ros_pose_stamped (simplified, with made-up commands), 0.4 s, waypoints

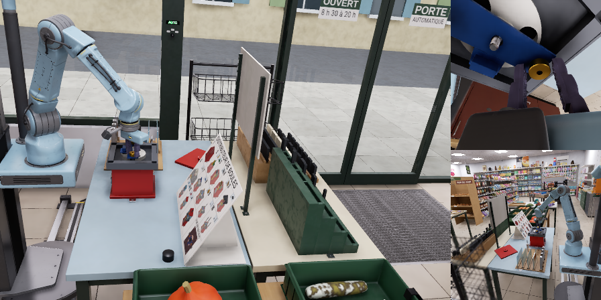R 403 -226 983, 0 0 -100, 70 -71 0, 30. Base. Camera 433 -1578 1625, 22 88 -42, 98 -20 9
pose: {position: {x: 0.4029, y: -0.2264, z: 0.9829}, orientation: {x: -0.925, y: -0.379, z: -0.002, w: 0.001}}
gripper: {position: 0.0305}
base: {forward: 0.0000, left: 0.0000, turn_left: 0.000}

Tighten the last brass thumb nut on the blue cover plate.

pose: {position: {x: 0.3998, y: -0.2341, z: 0.9831}, orientation: {x: -0.783, y: -0.621, z: -0.002, w: 0.000}}
base: {forward: 0.0000, left: -0.0001, turn_left: 0.000}
